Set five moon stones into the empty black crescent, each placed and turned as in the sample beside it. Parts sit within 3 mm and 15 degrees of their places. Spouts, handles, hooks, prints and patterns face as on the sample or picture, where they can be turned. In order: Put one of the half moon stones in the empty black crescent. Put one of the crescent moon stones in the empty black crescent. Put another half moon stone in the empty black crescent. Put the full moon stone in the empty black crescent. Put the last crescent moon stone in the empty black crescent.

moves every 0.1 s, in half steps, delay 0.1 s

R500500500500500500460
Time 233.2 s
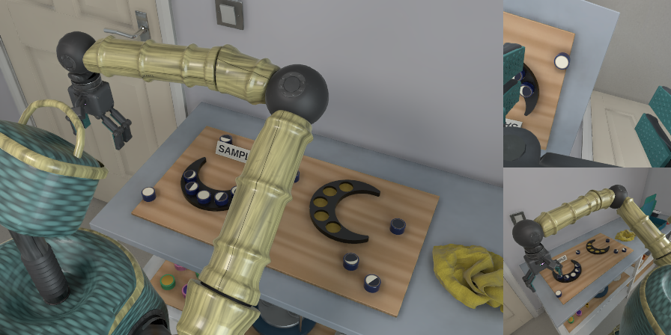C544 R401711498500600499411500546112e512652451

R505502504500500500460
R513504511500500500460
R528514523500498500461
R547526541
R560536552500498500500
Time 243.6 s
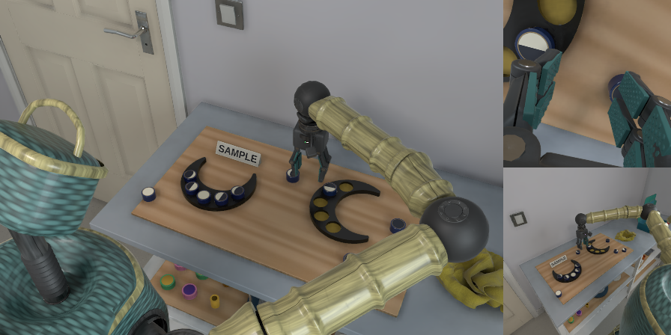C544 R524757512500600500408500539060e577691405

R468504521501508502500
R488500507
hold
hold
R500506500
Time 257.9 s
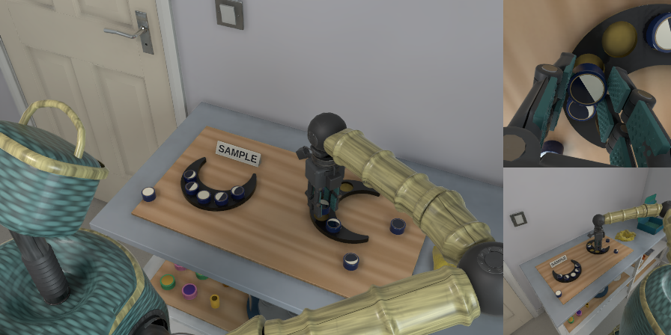C544 R532756480501600499591500542035e585686373

hold
hold
hold
R498504501
R498510501
R500516500
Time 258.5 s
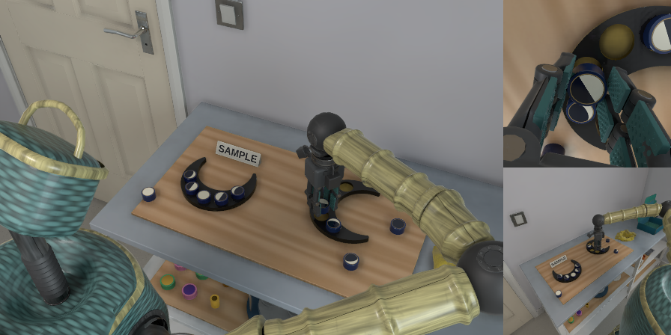C544 R531757480500600500591500541035e585686373

R499518498
R499520498
R500518500
R498516501
R498514501
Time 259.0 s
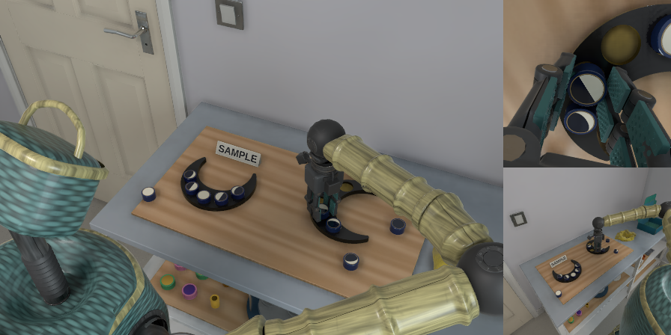C544 R532762480500600500591500541035e585688374

R498510501
R500506500
hold
hold
R500502500500500500525
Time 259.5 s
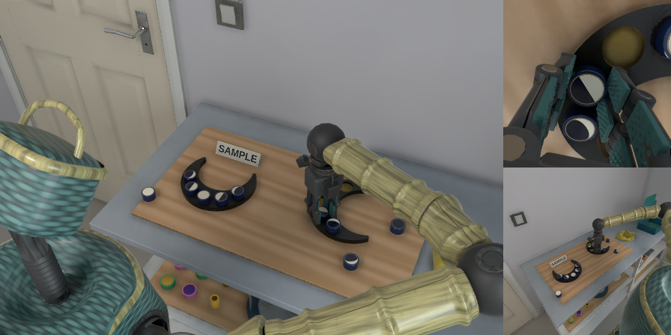C544 R532764480500600500591500541035e585688374

hold
hold
hold
hold
hold
R498496501
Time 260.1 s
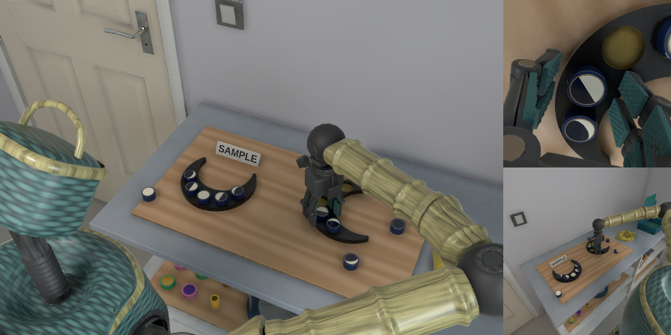C544 R532764480500600500591500541060e585689374

R497488499
R496474500500502500500
R489456501500504500500
R470454507500508500500
R441470513498512501500
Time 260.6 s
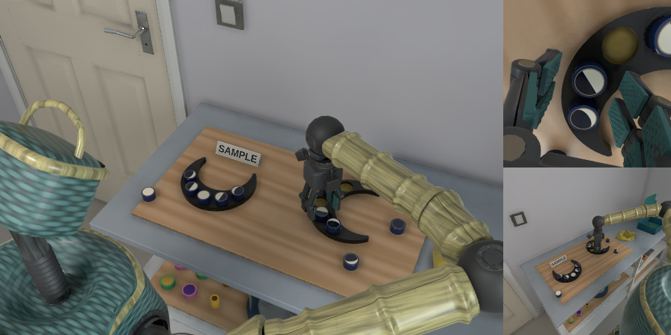C544 R530757480500600500592500539060e585686374

R419484518498516501500e482478555
R403494522500518500500e478478569
R394498523500518500500e471474577
R392500523500516500500e465472580
R392500523500516500500
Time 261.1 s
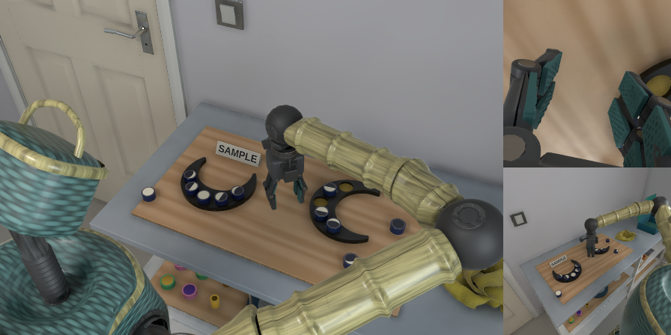C544 R506755486500600499597500524060e579679390

R392500523501518502500
R392500523501518502500
R392498523501518502500e448476580
R392498523501518502500e443480580
R392500523501516502500e439480580
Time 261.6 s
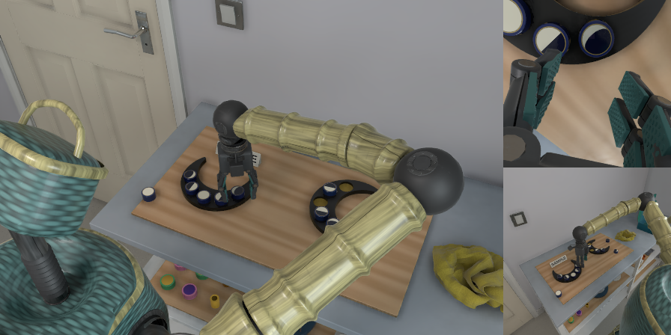C544 R476754492500600499600500507060e566671413

R392500523501516502500e434476576
R394500523500518500500e430482576
R394500523500518500500
R394502523501516502500
R394504523503516501500
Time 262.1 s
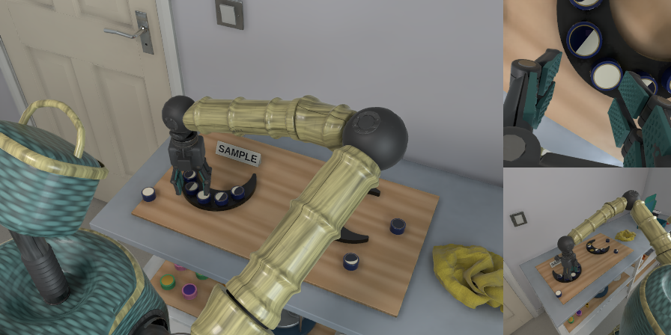C544 R447755498500600499600499491060e546665435

R394508523503518501500
R400512521501518502500
R413512519501516502500
R435510514501514502500
R464506508501510502500
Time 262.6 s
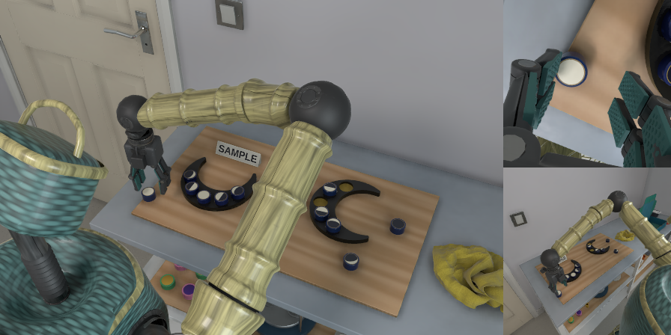C544 R420757504500600500597500475060e523661451

R486504503e491506509
Re502506504
R500500500
hold
hold
R502506499
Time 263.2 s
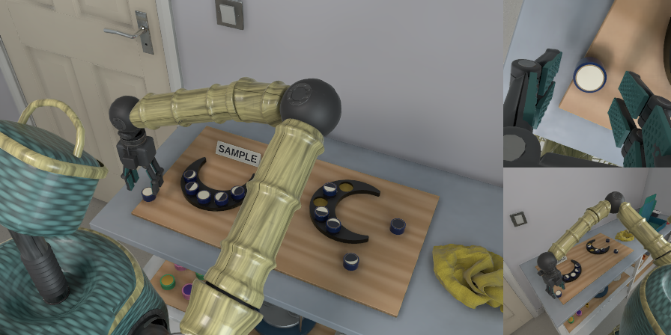C544 R417758505500600500596500472060e519662454

R502512499
R502518499
R502522499
R502522499
R499518498
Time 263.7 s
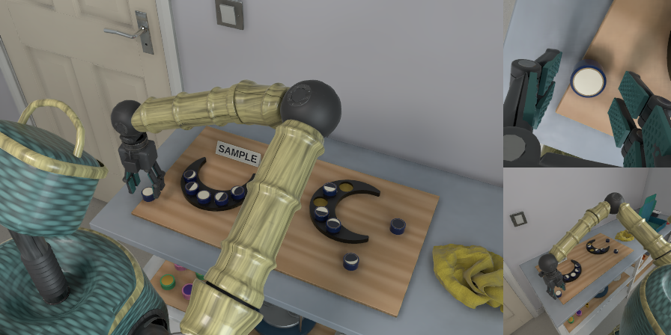C544 R417762505500600500596500472060e519663455

R499514498
R500510500
hold
hold
R500500500500502500472
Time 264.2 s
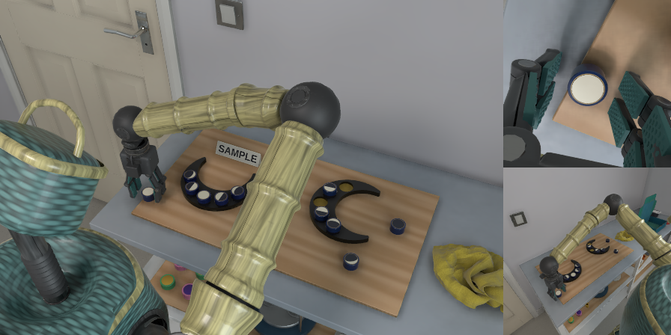C544 R417765505500600500596500472060e519665456

hold
hold
hold
hold
hold
R499498498500500500495
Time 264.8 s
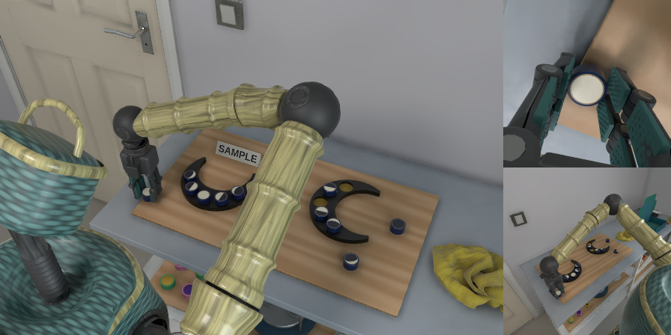C544 R417765505500600500596500471035e519665456

hold
R500500500
hold
hold
R500490500
R500478500
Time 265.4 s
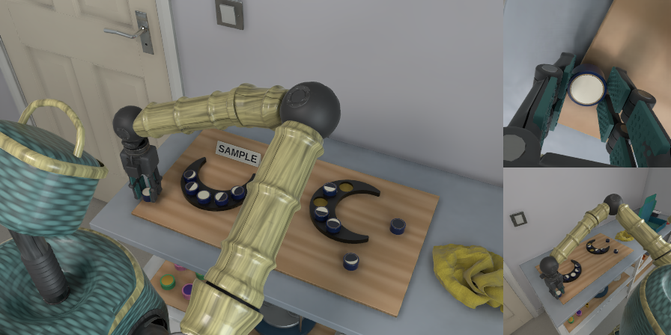C544 R417765504500600500596500471035e519665456

R506456499
R516442496
R540452494
R569472493499502498500e555494459
R591488492e571504451
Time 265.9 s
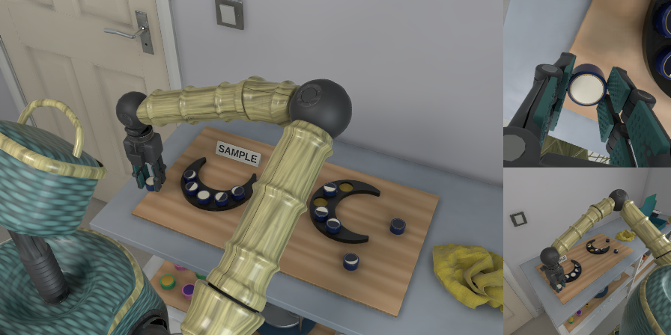C544 R424754504500600500596500471035e523659450

R602496491e577508445
R606498486500502500500e579508440
R607498488e575510437
R605500489e568512436
R605500489499502498500e565514436
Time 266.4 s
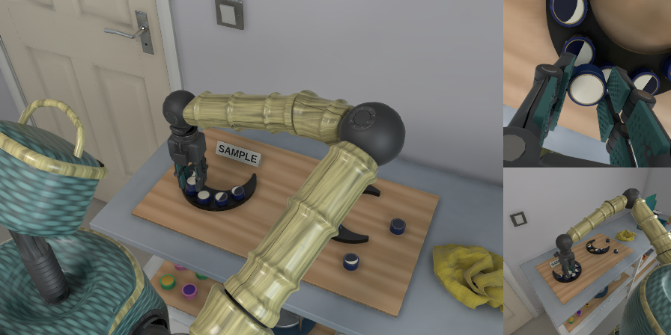C544 R452753501499600500595501469035e544662434

R605498489e563514435
R607498488499502498500e559514432
R607500488e555516432
R605498489e552518431
R605498489501502497500e547520432
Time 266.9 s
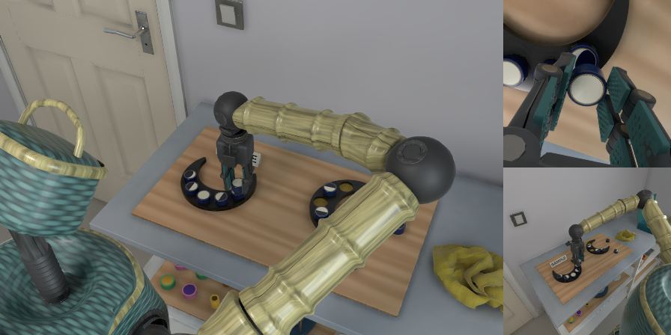C544 R482753498499600500595500468035e562666415

R607500488
R605500489500502500500
R605500489
R605504489499502498500
R604508490
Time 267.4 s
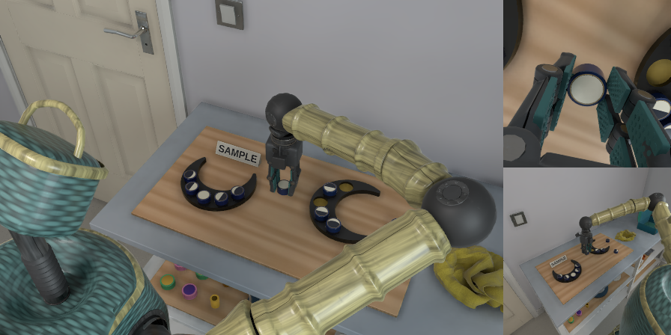C544 R511753495499600500594501467035e574672396

R593512491499502498500e526526452
R577510491e520524462
R549506494
R524502498501502497500
R507500501
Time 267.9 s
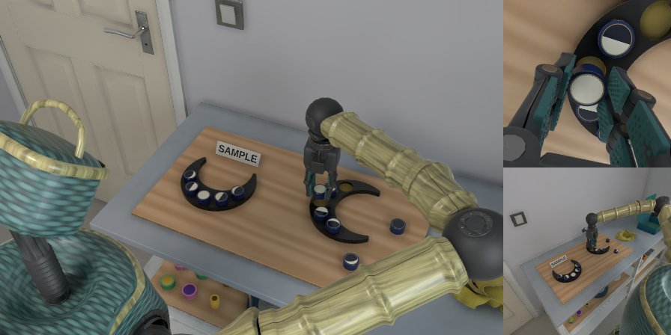C544 R532756492500600500594500465035e580678384

R500500500500500500500
hold
hold
R498504501
R497510499500502500500
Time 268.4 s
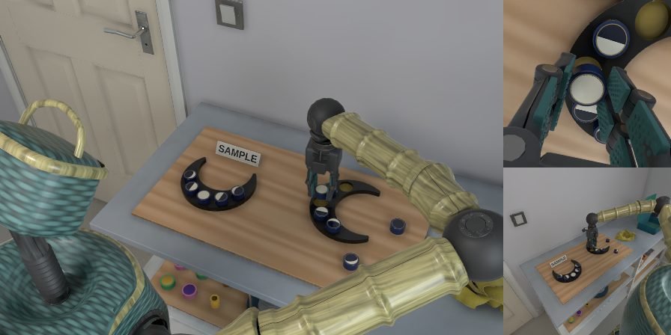C544 R532756492500600500594500465035e580678384

R497516499
R497518499500502500500
R497520499
R498520501
R500518500
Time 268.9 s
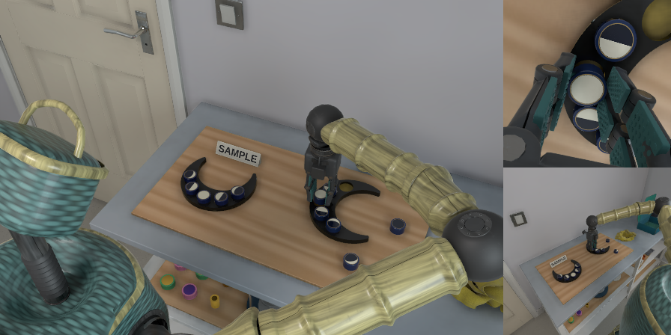C544 R532761492500600500593500464035e581680384

R500514500
R500510500
R498506501
hold
hold
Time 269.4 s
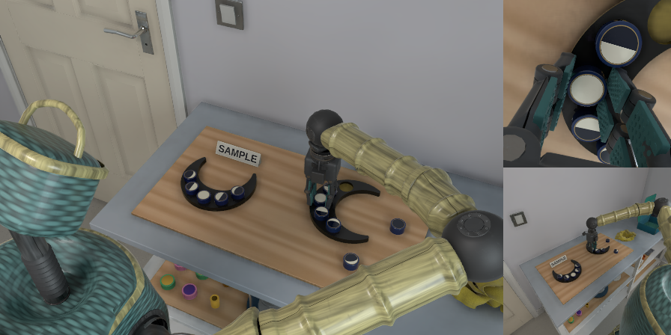C544 R532764492500600500593500464035e581681385

R500500500500500500526
hold
hold
hold
hold
R498492501
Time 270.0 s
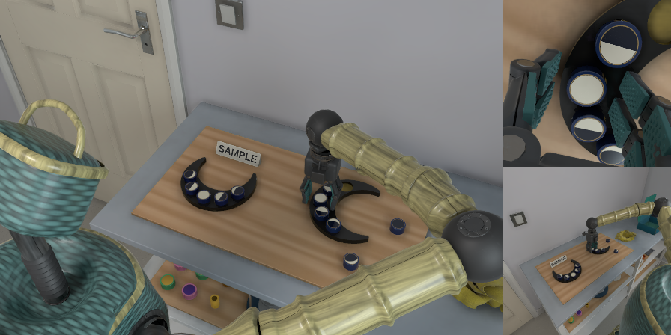C544 R532764492500600500593500464061e581681385

R499482498
R501466493500502500500
R503456485500506500500
R508462464500510500500
R514476441500514500500e515506435
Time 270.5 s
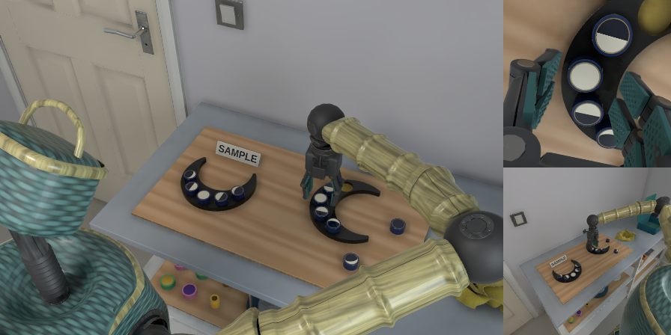C544 R533758491500600500592500462061e581679382

R521490421500516500500
R525496412500516500500
R524500410500516500500
R523504408498518501500
R525508407498518501500
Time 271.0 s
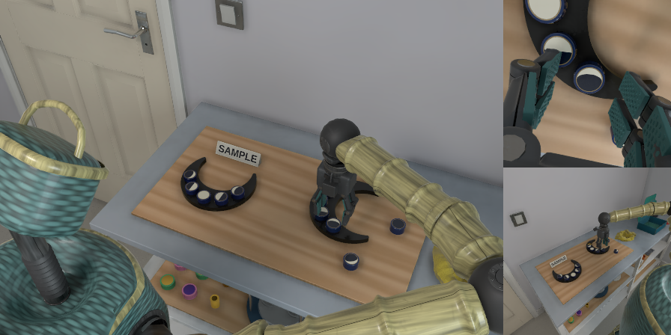C544 R538754470500600501586500449061e585682359

R523512408498516501500
R520514419498516501500
R518514432497516499500
R512510455497510499500
R507504478499506498500
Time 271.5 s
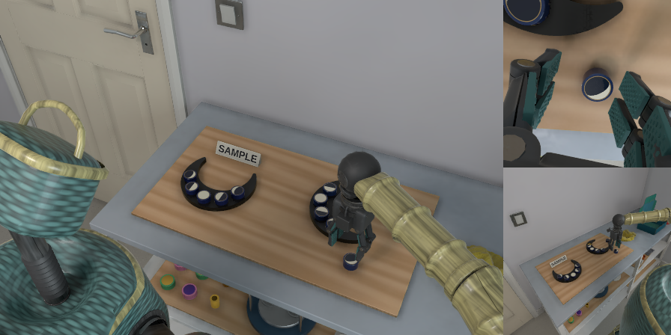C544 R544757447500600501577501436061e587694334

R501500493
R499500498
hold
hold
R498506501
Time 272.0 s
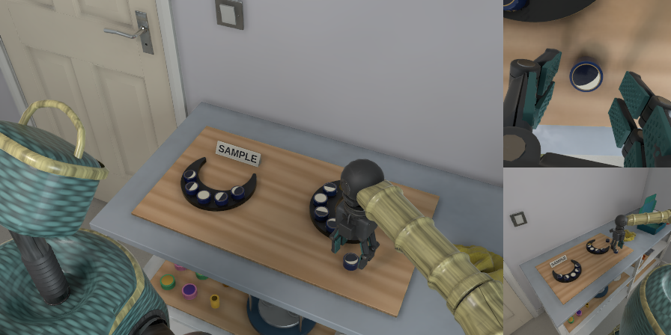C544 R545758443500600500575500434061e587696330

R498512501
R497518499498500501500
R497522499
R500522500
R500518500
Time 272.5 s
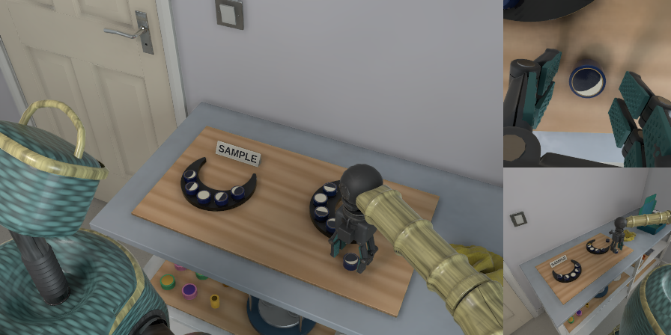C544 R545763443500600499575500434061e587696331

R498514501
R498508501
hold
R499500498
R500500500500500500471
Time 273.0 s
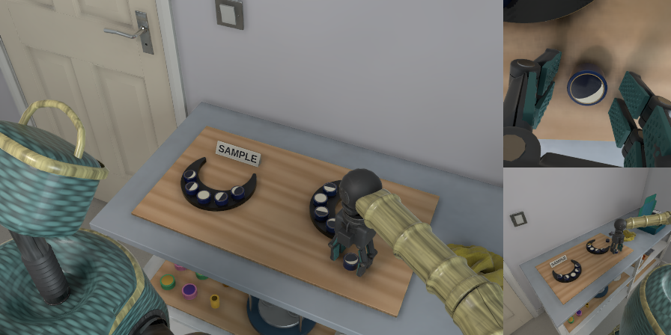C544 R545765443500600500575500434061e587697331

Re502508499
R498500501
hold
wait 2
R497500499500500500495
hold
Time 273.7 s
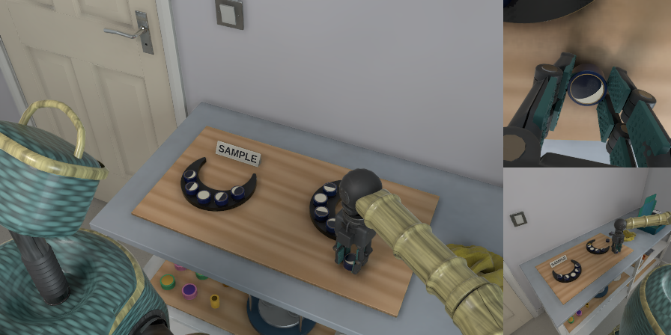C544 R545765444500600500575500434035e587698331

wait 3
R500500500
hold
hold
R500492500
R498478501
R499458507500502500500
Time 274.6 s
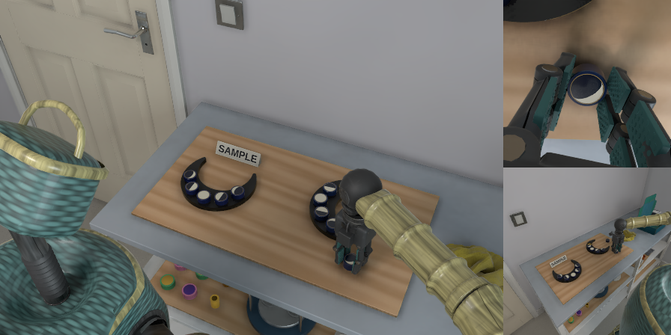C544 R545765443500600500575500434035e587698331

R500444516500506500500
R503452539500510500500
R504470563500516500500
R506488583500518500500
R508496591502518499500
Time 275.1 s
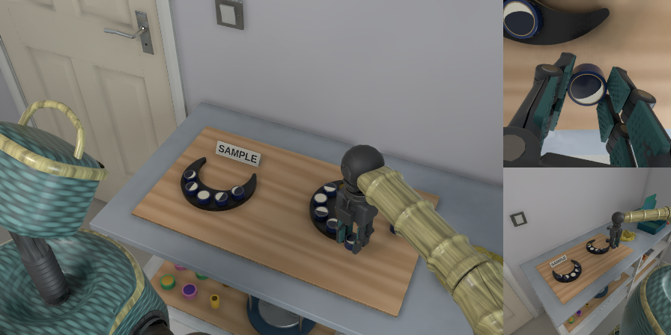C544 R546754452500600500569500428035e587690339

R507498594502518499500e495470589
R508498596502518499500e492476591
R509500597502518499500e487474591
R508502600502520499500e485476590
R507504598502520499500e484484588
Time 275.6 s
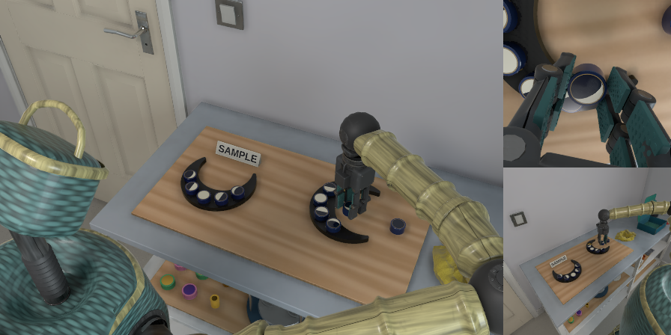C544 R548753478500600499556500417035e585681364

R508510596502518499500
R509512584502518499500
R506510571502518499500
R504506546502512499500
R503502523502508499500
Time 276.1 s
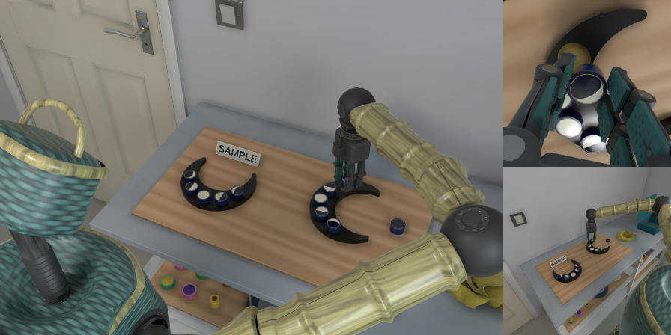C544 R550756502499600499540499408035e579678387

R502500508
hold
hold
hold
hold
hold
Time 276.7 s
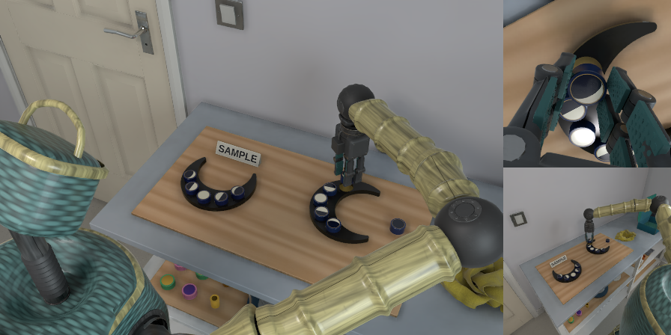C544 R551756505500600500537500407035e578677390

R497504499
R497510499
R498516501
R498518501
R498520501
R500520500
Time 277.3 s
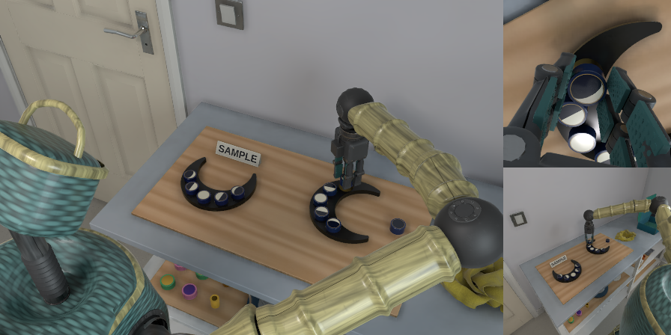C544 R551759505500600500537500407035e579679390

R500516500
R498512501
R498510501
R500506500
R500502500
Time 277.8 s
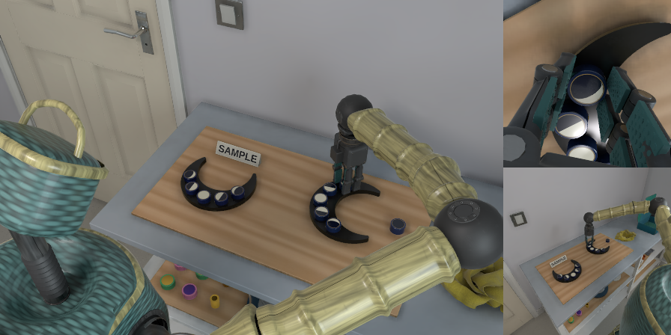C544 R551764505500600500537500407035e579680391

hold
hold
R498502501500500500525
hold
R500500500
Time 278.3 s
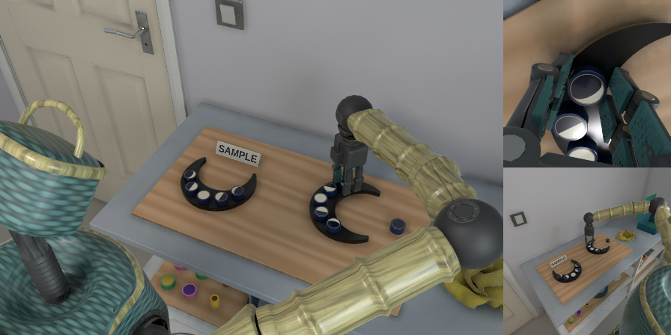C544 R551764505500600500537500407049e579680391

hold
R497492499
R497482499
R499458498502500499540
R500428496502500499540e498480483
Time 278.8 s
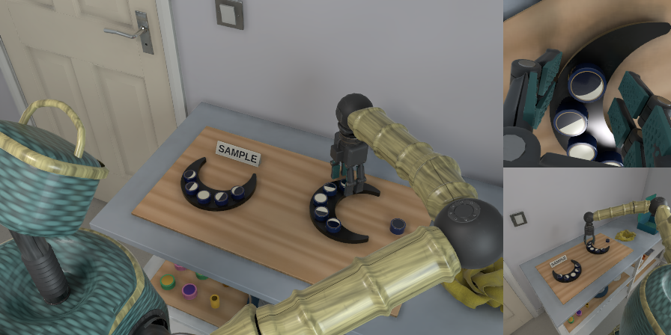C544 R551762505500600500537500407060e579680391

R500410487500500500540
R499406473498500501539
R501404463
R502406456
R502420456
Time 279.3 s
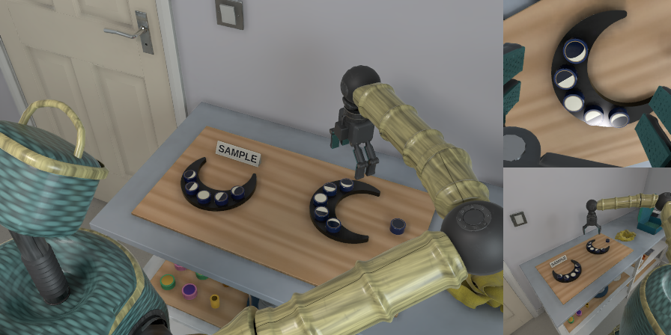C544 R551737499500600501537501407112e578672382

R502442461
R500466470
R500486482
hold
hold
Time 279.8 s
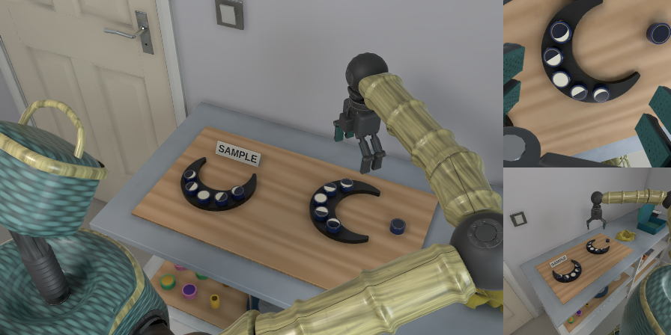C544 R552726490500600500537501407112e578668373

hold
hold
hold
hold
hold
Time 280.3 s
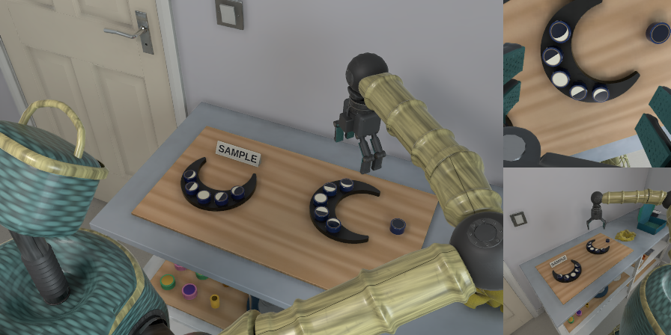C544 R552726490500600500537500407112e578668373

hold
hold
hold
hold
hold
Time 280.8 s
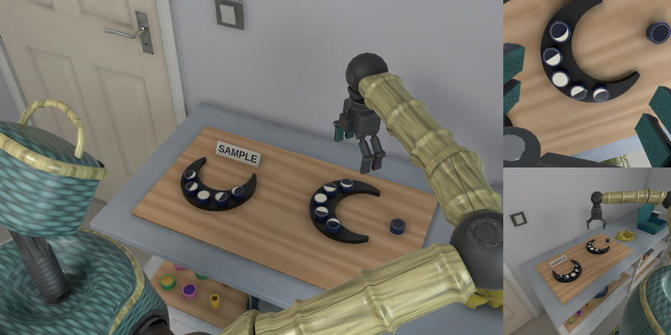C544 R552726490500600500537500407112e578668373

done
